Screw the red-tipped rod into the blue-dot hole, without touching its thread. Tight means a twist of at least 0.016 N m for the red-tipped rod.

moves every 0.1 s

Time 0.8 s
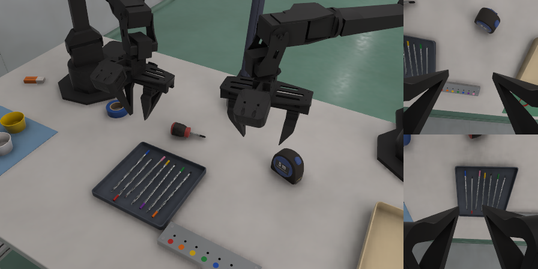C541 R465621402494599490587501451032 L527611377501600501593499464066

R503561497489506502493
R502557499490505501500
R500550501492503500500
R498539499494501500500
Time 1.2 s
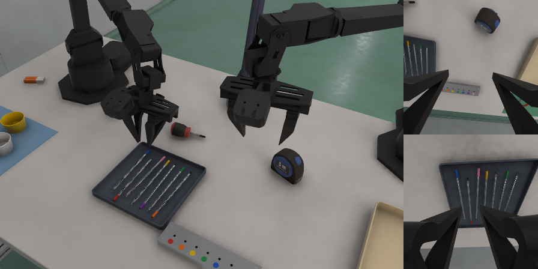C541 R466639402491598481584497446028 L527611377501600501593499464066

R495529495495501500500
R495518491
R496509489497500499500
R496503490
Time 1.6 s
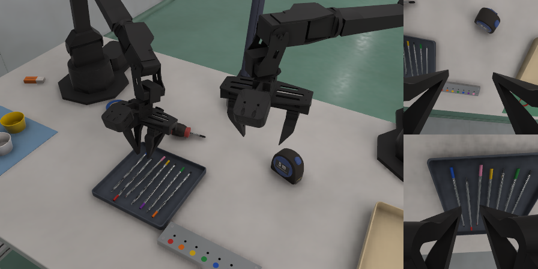C541 R464646400491597478584495446028 L527611377501600501593499464066

hold
hold
hold
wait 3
R495501487499500499495
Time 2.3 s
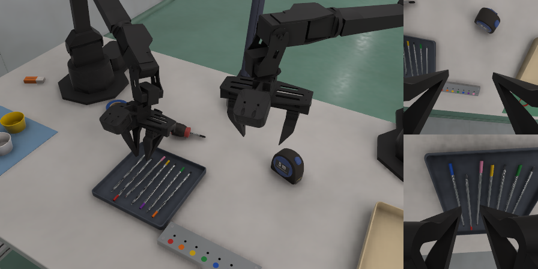C541 R464646400491597478584495446028 L527611377501600501593499464066

R488505476499500499487
R481509464
R478510459498501499500
R482510465
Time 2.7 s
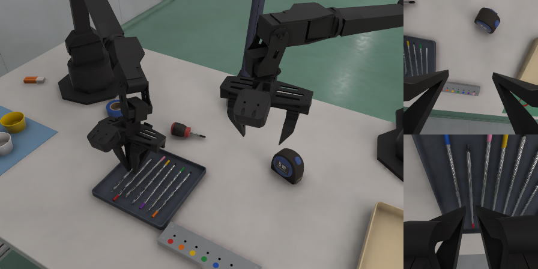C541 R458651391491597479584496446015 L527611377501600501593499464066

R488509476
R495507486
R499507493
R501505496
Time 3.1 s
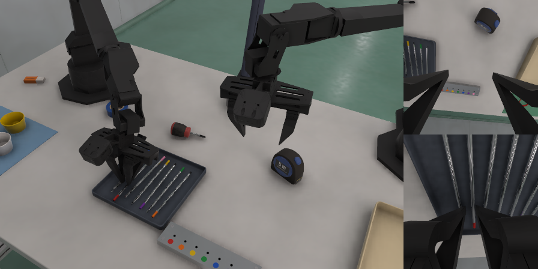C541 R455655387491597478584495446015 L527611377501600501593499464066

R500504498499499500500
hold
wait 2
R500500499500500500485
hold
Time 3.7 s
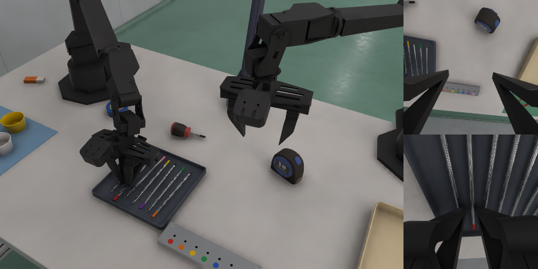C541 R455656387491597478584495446010 L527611377501600501593499464066

hold
R501500499
hold
hold
R502489497498500499500 L494492498503501505497
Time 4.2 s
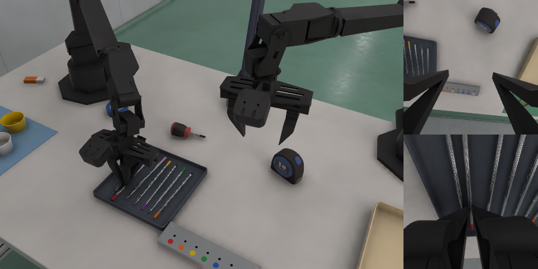C541 R455656387491597478584495446004 L527611377501600501593499464065

R504478494497500498500 L487492497507502508493
R506466493497498498500 L481493494511503511500
R509455490496495497500 L477496491513503512496
R515451486493489494500 L475496490514504513500
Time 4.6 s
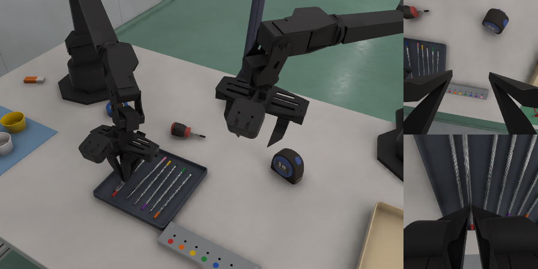C541 R456651387492597479586496449004 L522611376493599513591511461055

R521455483492483492500 L474495490514504514496
R524460481490479491500 L475493489514503515500
R525463479489478491500 L475491488513503516496
R525462477487478491500 L476489487513503517500
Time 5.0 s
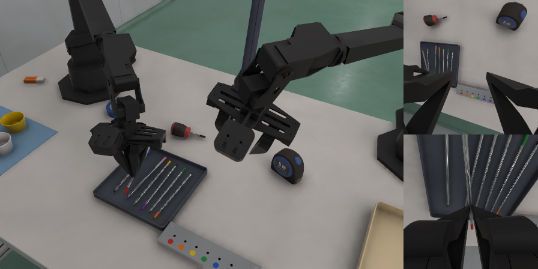C541 R462644383505596474595488471004 L515612373481594529587530460047

R524461476486479491500 L476488485512502518496
R524460476485479492500 L476487483511502518500
R523458476484479492500 L477486481510501518496
R522457477483479493500 L478484480510501519500
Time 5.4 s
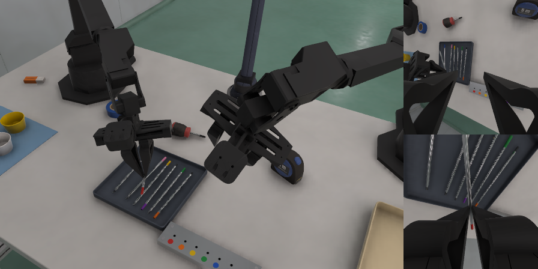C541 R469638378518593467598480499004 L508610368467585541579549463039

R521455477482480493500 L480482479509501520495
R520453477481481494500 L481481477508501520500
R519452477480481495500 L482480476507500520494
R518450477479482495500 L483479475507499521500
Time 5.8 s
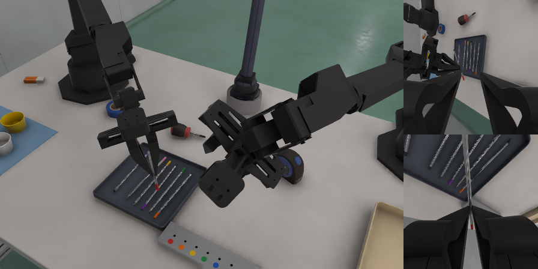C541 R475631373530586459594479525004 L503608361452573550567566467028

R517448477478483496500 L484478474506499521500
R516447477478484496500 L486478474506499521500
R514446478477484497500 L487479474505498519500
R512447480478486497500 L488479476504498519500
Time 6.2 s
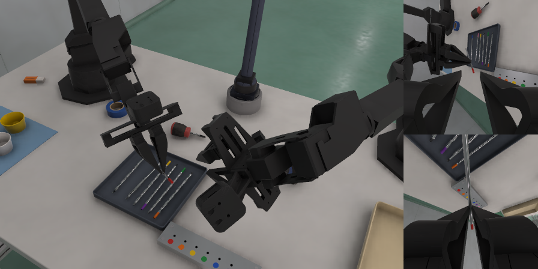C541 R480623367540577451587486548004 L499604353439558554553580473028

R509449482479489498500 L489480479503498518497
R507454485483492497500 L489481490501498514497
R505459488486495497500 L490483500500499510500
L491486507
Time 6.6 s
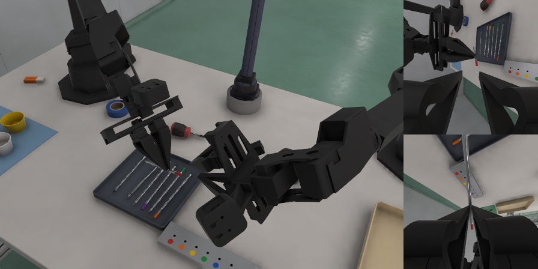C541 R482617364545571446581493558004 L496601349431549554543587476025

L493489509
L495490508
R500472496494500498500
hold
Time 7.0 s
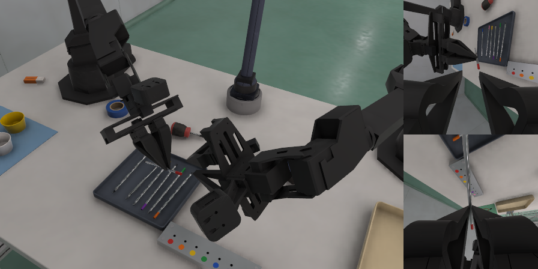C541 R483617363545570445581493558004 L495602351431548554543587476025

L499489502
hold
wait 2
L494500504500500502500
L488510505500501502497
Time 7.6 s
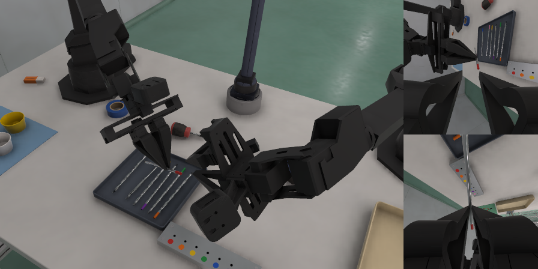C541 R483617363545570445581493558004 L494602351431548554542587476025

L482520509501502501500
L479523513501502501496
L479517517501502501500
L481512518500502502497
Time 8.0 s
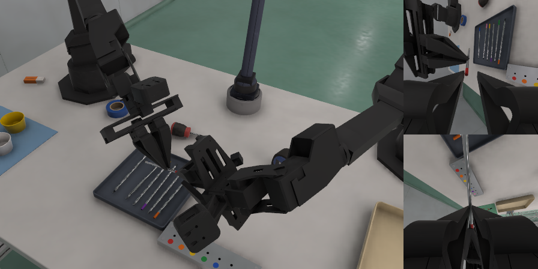C541 R483617363545570445581493558004 L489612354433548556544587478017

L484507517
L486504516
L489502515
L491500512
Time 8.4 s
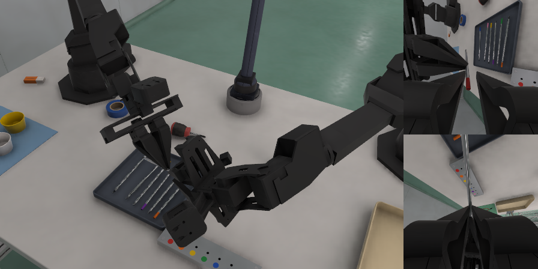C541 R483617363545570445581493558004 L485615359433548557543587477016

hold
L497496504
hold
hold
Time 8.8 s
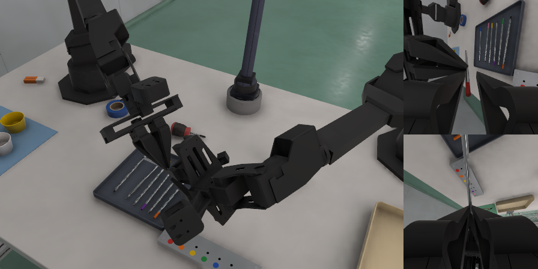C541 R483616363545570445581493558004 L484616359433548557543587477017

hold
L498492503500500502500
L497490504501500503483
hold
hold
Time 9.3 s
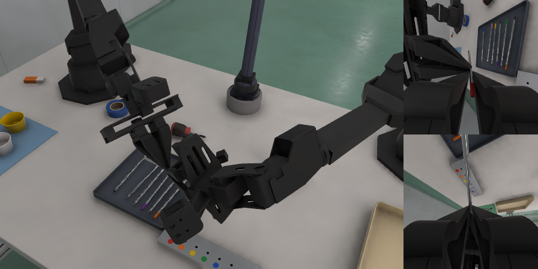C541 R483617363545570445581493558004 L484615360432545558542589480004

hold
hold
hold
R500474497495500497520
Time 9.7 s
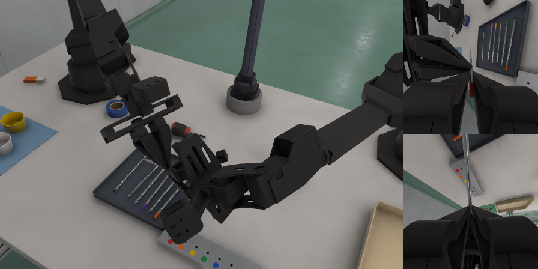C541 R483617363545570445581493558004 L484615360432545558542589480003

hold
hold
R499475496
L499492502499501502500
hold
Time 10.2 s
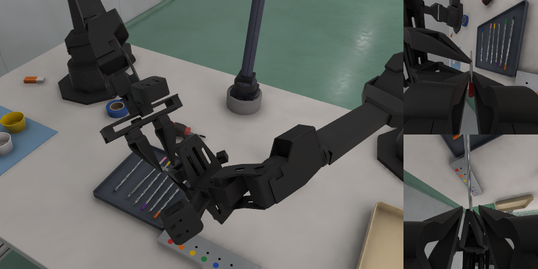C541 R483616363546570445581493559024 L484615360432546557542588479003

R497473500495501498506
R493469505 L499492502
R489461510496500498538 L501489502496501501500
R487454514498499499500 L504485502491503499500
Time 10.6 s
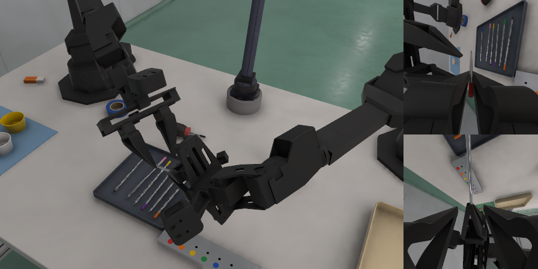C541 R481612365546569444581493559043 L484616360433547557543588478003

R487455512499498499500 L509483502485504495500
R491462508 L512480502481505493500
L514479499479505491500
L516475496477504491500
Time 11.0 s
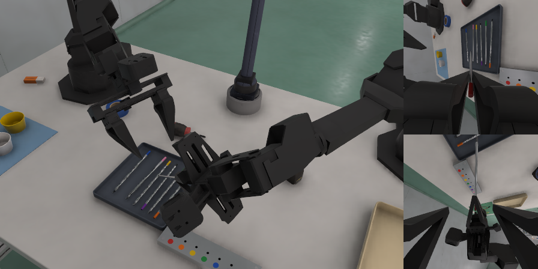C541 R478608367546571447580492560066 L488620359443565551553576462003

L517475492476502490500
L519475488476501490500
L519474485476500491500
L520474482476499491500
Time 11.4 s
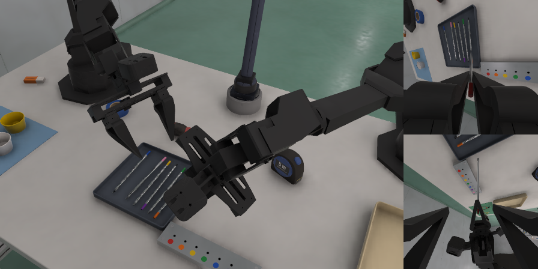C541 R478608367546571447580492560066 L494621355456583535563556446003

L520474480476498491500
L521474478476497491500
L521474477475497491500
L521472477475497491500
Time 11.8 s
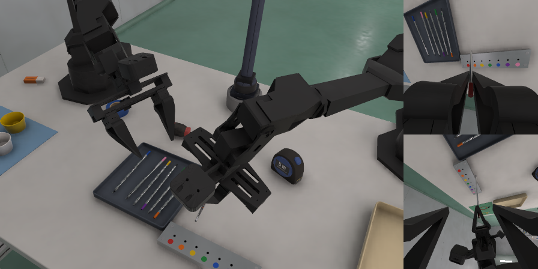C541 R478608367546571447580492560066 L501621348469594512571532438003

L521472477476497492500
L520471477478497493500
L515477479482497494500
L509487484488498495500
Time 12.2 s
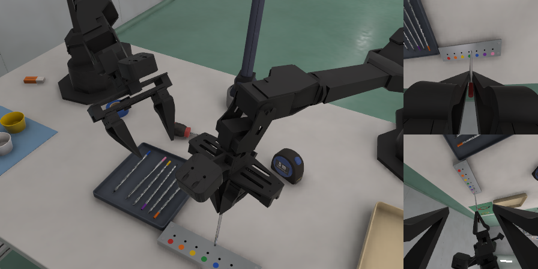C541 R478608367546571447580492560066 L507620341480598492576510436003

L503494491493499497500
L499497496496500498500
L497500499498500499500
L497495500
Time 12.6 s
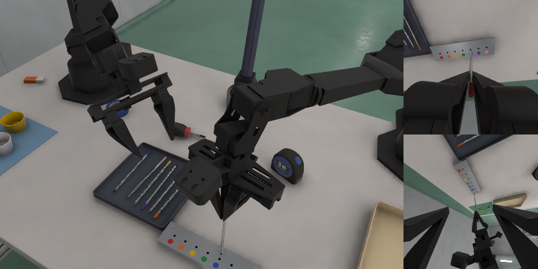C541 R479608367546571447580492560066 L507621339484598488576505436003

hold
hold
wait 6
L497496499500500501500
L495500499
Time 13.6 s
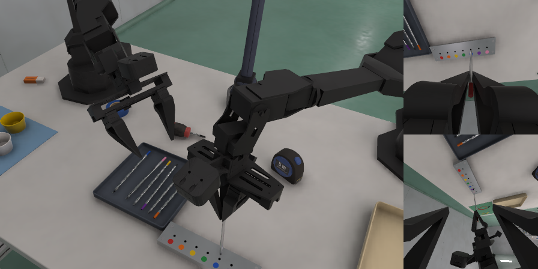C541 R479608367546571447580492560066 L507622339484598489576505436003

L495501499501500500500
L496499499
L497496499
L498494499
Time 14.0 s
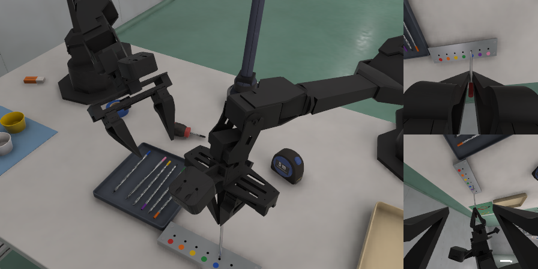C541 R479608367546571447580492560066 L506625339486599490576504436003

L498493499
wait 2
L498494499
L498495499499499501500
L497497498
L497498498
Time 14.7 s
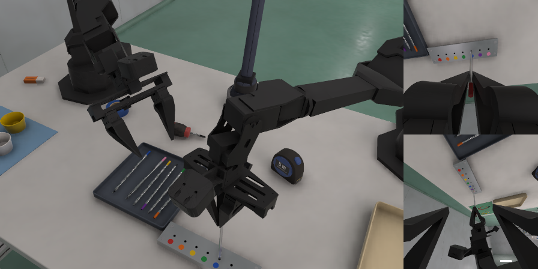C541 R479607367546571447580492560066 L506626339487599490577504436003

L497496499499500501500
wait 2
L499484500498500503500
L500476501498500504500
L501474501497500505500
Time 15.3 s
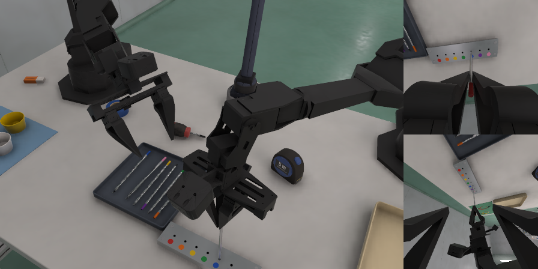C541 R479607367546571447580492560066 L506626339487599490577504436003

hold
L499479501498500504500
L498484500499500503500
L498486500499500502500
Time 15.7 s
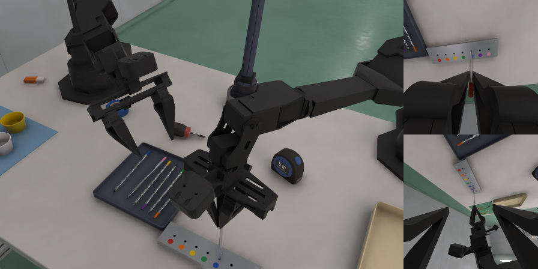C541 R479607367546571447580492560066 L506626339487599490577504436004

L498487500
hold
hold
hold
L497489499499501502500
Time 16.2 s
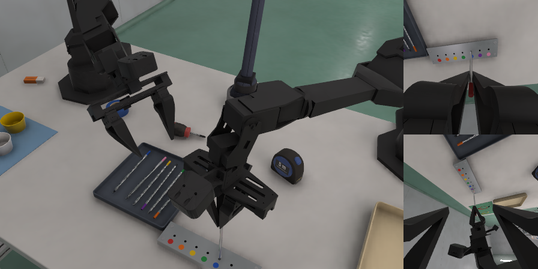C541 R479607367546571447580492560066 L506626339487599490577504436004

L497490499499503502500
L497493499499505502500
L497495499499510502500
L497494499499524502500
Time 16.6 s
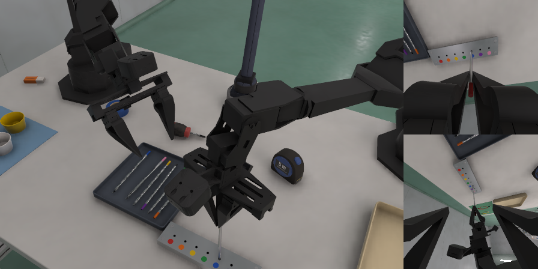C541 R479607367546571447580492560066 L506626339486599491572504430004

L498494499498540503500
L499494499498551503500
L499493499498555504500
L499492499498556504500
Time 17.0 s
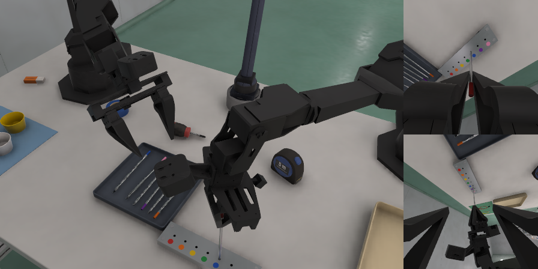C541 R479607367546571447580492560066 L505626340482598500520503402004

L499492499498557504500
L499492498498557504500
L499492497498554504500
L499493496499538503500
